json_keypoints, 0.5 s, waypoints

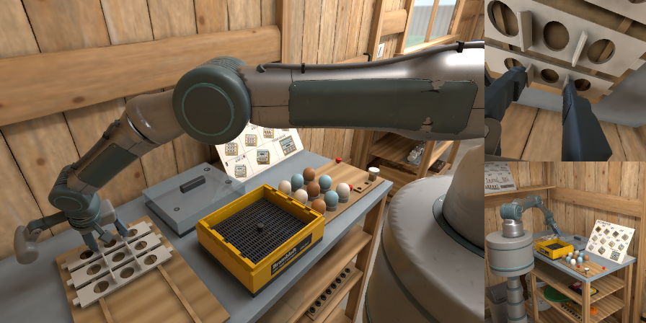R 548 630 881, 38 12 -92, -29 96 0, 63. Base. Camera -115 449 1420, 82 -30 -49, -37 -93 -5
{"arm": {"points": [503.2, 616.0, 991.1, 560.5, 590.1, 880.8, 536.1, 669.6, 880.8]}, "base": [0.0, 0.0, 0.000]}

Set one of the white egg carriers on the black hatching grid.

{"arm": {"points": [501.6, 613.6, 1007.5, 558.5, 592.1, 897.4, 536.2, 664.2, 897.7]}, "base": [0.0, 0.2, 0.000]}
